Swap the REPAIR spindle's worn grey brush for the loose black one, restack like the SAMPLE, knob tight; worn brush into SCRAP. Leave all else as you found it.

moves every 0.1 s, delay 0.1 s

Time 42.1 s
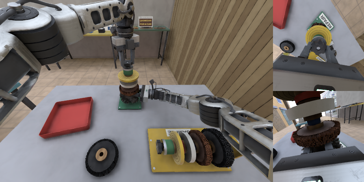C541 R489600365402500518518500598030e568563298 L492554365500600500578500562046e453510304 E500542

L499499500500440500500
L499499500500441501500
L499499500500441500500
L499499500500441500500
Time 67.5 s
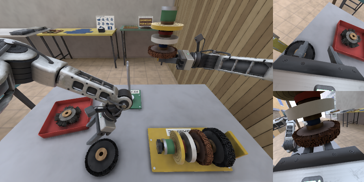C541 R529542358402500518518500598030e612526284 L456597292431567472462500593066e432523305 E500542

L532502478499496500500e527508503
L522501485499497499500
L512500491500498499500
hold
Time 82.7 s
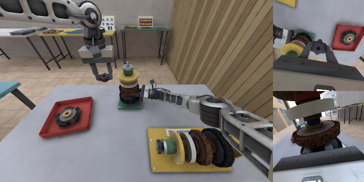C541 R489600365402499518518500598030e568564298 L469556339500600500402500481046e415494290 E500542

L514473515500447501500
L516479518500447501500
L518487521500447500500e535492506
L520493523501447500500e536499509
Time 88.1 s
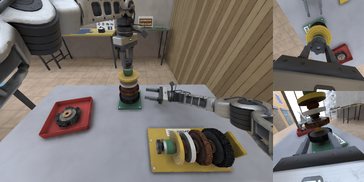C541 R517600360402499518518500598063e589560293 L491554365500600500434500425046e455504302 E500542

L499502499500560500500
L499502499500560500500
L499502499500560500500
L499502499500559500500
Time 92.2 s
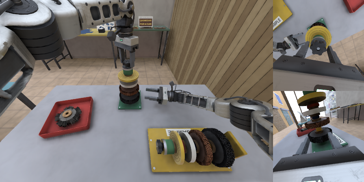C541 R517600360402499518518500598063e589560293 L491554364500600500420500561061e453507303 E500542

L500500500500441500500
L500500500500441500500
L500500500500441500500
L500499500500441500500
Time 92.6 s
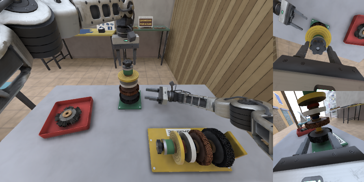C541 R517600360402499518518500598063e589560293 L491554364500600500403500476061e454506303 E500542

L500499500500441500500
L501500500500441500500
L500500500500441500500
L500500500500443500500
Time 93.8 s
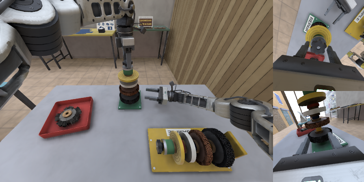C541 R517600360402500518518500598063e589560293 L491554364500600500528500404061e455504302 E500542

L500500500500505500500
L500500500500525500500
L500500499500547500500
L500500499500557500500e499499500
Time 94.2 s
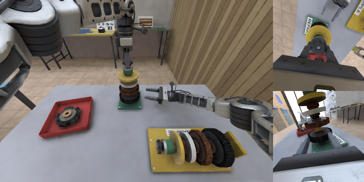C541 R517600360402500518518500598063e589560293 L491554365500600500491500400046e455505302 E500542

L500500499500559500500
L500500499500559500500
L500500499500559500500
L500500498500559500500
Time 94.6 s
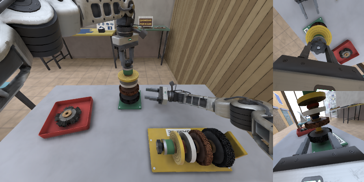C541 R517600360402500518518500598063e589560293 L491554365500600500424500436046e455505302 E500542

L500500498500559500500
L499500498499560500500
L499500498499560500500
L499500498500559500500
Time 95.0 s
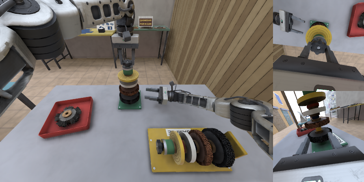C541 R517600360402499518518500598063e589560293 L492554365500600500402500520046e454506303 E500542

L499500498500559500500
L499500498500559500500
L498500498500559500500
L498500498500559501500
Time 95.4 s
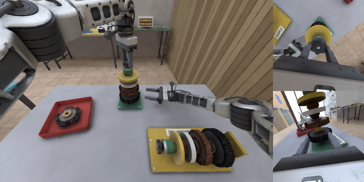C541 R517600360402499518518500598063e589560293 L492554365500600500454500589046e453508303 E500542

L498500499500559501500
L498500499500559500500
L498500499500559500500e498498500
L498500499500559500500
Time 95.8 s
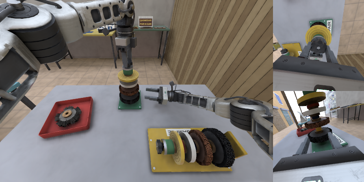C541 R517600360402499518518500598063e589560293 L492554364500600500541500591046e453509304 E500542

L498500499500559500500
L498500500500559500500
L498500500500558500500
L499500500500551500500
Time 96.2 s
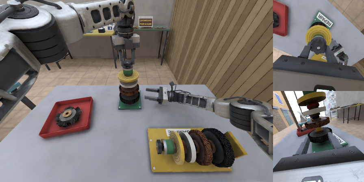C541 R517600360402499518518500598063e589560293 L492554364500600500597500525046e453509304 E500542

L499500500500541500500
L499500500500523500500
L499500500500508500500
hold
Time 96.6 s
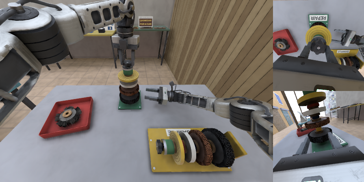C541 R517600360402499518518500598063e589560293 L491554364500600500597500476046e453510304 E500542

hold
L499500500500499500515
L499500500500494500500
L500500500500474500500
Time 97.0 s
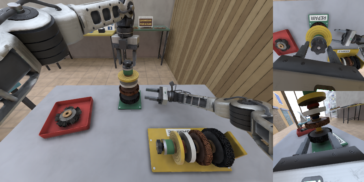C541 R517600360402500518518500598063e589560293 L491554364500600500597500477061e453510304 E500542

L501500500500453500500
L501500500500443500500
L500500500500441500500
L500500500500441500500
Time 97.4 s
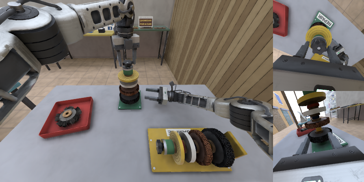C541 R517600360402500518518500598063e589560293 L491554364500600500589500545061e453510304 E500542

L500500500500441500500
L500500500500441500500
L500500500500441500500e500494497
L500500500500441500500
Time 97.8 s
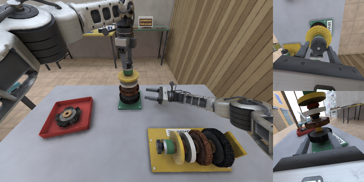C541 R517600360402500518518500598063e589560293 L491554364500600500520500598061e453509304 E500542

L500499500500441500500
L500500500500441500500
L500500500500441501500
L500500500500441500500
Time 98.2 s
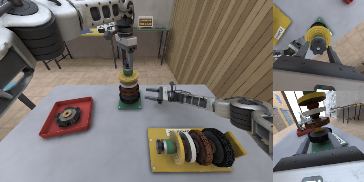C541 R517600360402500518518500598063e589560293 L491554364500600500436500577061e453507303 E500542

L501500500500441500500
L500500500500441500500
L500500500500441500500
L500500500500441500500
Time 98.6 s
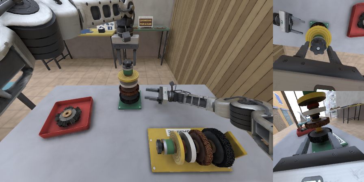C541 R517600360402499518518500598063e589560293 L491554364500600500400500498061e454506303 E500542

L500500500500441500500
L500500499500441500500
L500500500500441501500
L500500500500441500500
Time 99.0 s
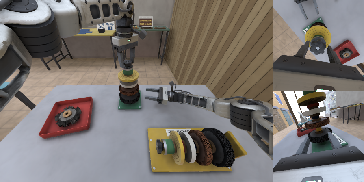C541 R517600360402500518518500598063e589560293 L491554364500600500439500421061e454505303 E500542

L500500500500443500500e503495498
L499500500500450500500
L501500500500460500500
L500500500500477500500
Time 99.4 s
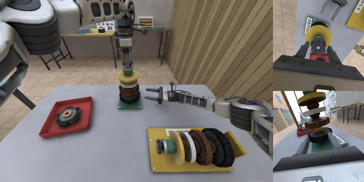C541 R517600360402499518518500598063e589560293 L491554364500600500515500401061e455504302 E500542

L500500500500492500500
L500500500
hold
L500500500500500500479
L500500500500501500500
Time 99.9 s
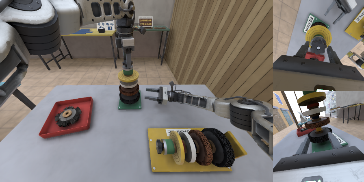C541 R517600360402500518518500598063e589560293 L491554364500600500528500404061e455504302 E500542

L500500500500505500500
L500500499500525500500
L500500499500547500500
L500500499499557500500
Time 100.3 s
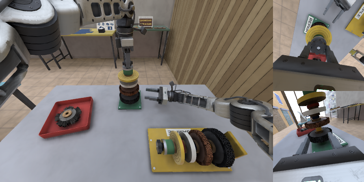C541 R517600360402500518518500598063e589560293 L491554364500600500512500401046e455504302 E500542

L500500499499560500500
L500500499500560500500
L500500498500559500500
L500500498499560500500
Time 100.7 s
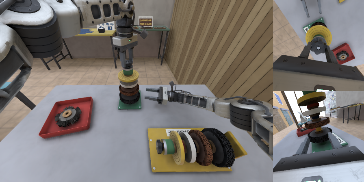C541 R517600360402500518518500598063e589560293 L491554365500600501431500427046e454505303 E500542

L500500498499560500500
L499500498500559500500
L499500498500559500500
L499500498500560501500
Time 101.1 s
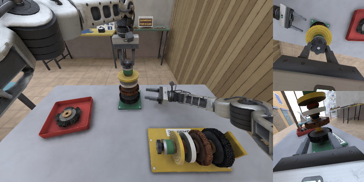C541 R517600360402499518518500598063e589560293 L491554365500600500402500519046e453507303 E500542

L499500498500560501500e500499500
L498500498500560501500
L498500498500559501500
L498500498500559501500
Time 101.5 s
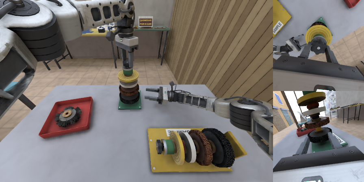C541 R517600360402499518518500598063e589560293 L492554365500600500445500583046e453507303 E500542

L498500499500559500500
L498500499500560500500
L498500499500560500500
L498500499500559500500
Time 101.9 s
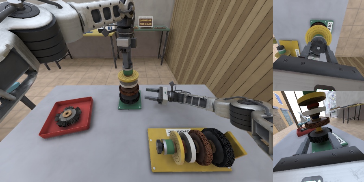C541 R517600360402499518518500598063e589560293 L492554364500600500531500595046e453509304 E500542

L498500500500559500500
L498500500500559500500
L498500500500558500500
L498500500500551500500
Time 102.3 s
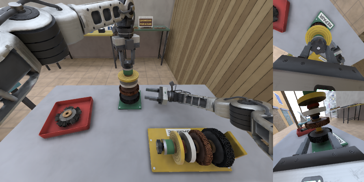C541 R517600360402499518518500598063e589560293 L492555364500600500594500535046e453510304 E500542

L499500500500541500500
L499500500500523500500
L499500500500508500500
hold
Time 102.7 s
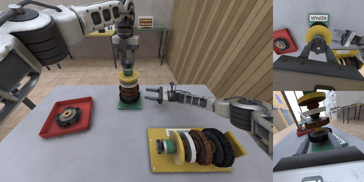C541 R517600360402499518518500598063e589560293 L491555364500600500597500477046e453511305 E500542

hold
L499500500500499500515
L499500500500494500500
L500500500500474500500
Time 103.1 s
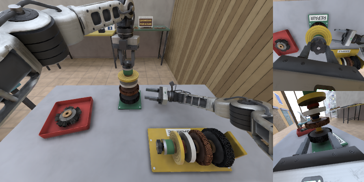C541 R517600360402499518518500598063e589560293 L491555364500600500597500475060e453511305 E500542

L501500500500453500500
L501500500500443500500e501495498
L500500500500441500500
L500499500500441500500
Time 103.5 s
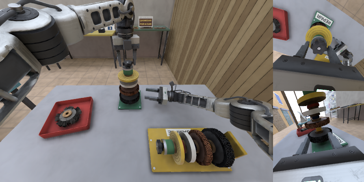C541 R517600360402500518518500598063e589560293 L491555364500600500594500535061e453510304 E500542

L500500500501441500500
L500500500501441500500
L500500500500441500500
L500500500500441500500
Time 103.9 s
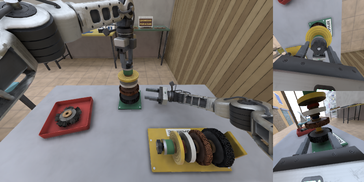C541 R517600360402500518518500598063e589560293 L491555364500600500521500598061e453508304 E500542

L500500500500441500500
L500500500500441500500
L500500500500441500500
L500500500500441500500
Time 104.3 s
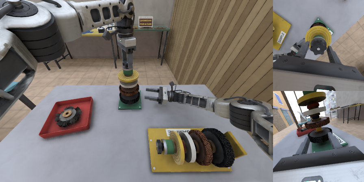C541 R517600360402500518518500598063e589560293 L491555364500600500445500584061e453508304 E500542

L500500500500441500500
L500500500500441500500e502495498
L500500500500441500500
L500499500500441500500
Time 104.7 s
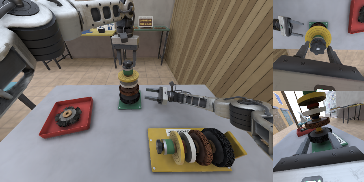C541 R517600360402500518518500598063e589560293 L491555364500600500400500510061e454507303 E500542

L501500500500441500500
L500500500500441500500
L500500500500441500500
L500500500500441500500
